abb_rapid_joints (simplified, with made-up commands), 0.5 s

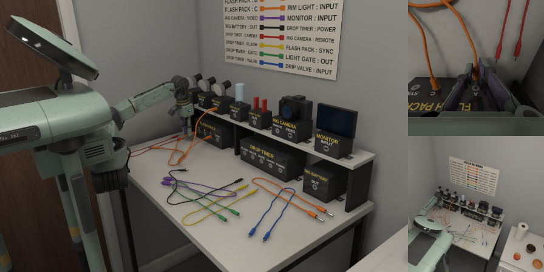R joints -75 100 76 80 -97 -99 -7, 724 325 54, 10 0 -99, -1 100 0, 12. Torso joints 573. Base. Camera -27 -970 630, 50 78 -37, 83 -56 -6
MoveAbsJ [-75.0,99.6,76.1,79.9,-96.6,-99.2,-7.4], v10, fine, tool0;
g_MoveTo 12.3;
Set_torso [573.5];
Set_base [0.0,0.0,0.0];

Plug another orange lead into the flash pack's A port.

MoveAbsJ [-71.8,99.6,76.5,75.7,-95.5,-99.0,-6.2], v40, fine, tool0;
g_MoveTo 0.0;
